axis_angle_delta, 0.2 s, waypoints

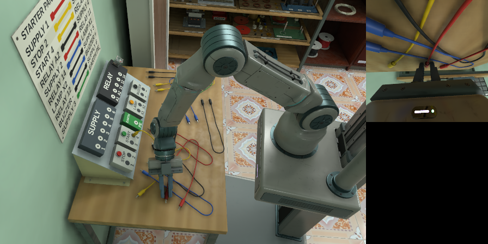R 455 250 816, -21 67 -71, -95 -31 -1, 15. Base. Camera 366 653 1692, 9 -63 -77, -98 -20 6

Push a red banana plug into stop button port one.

position: 0.0 0.0 0.0; rotation: -0.93 -0.36 0.05 0.2; gripper: 1.5
base: 0.0 0.0 0.0
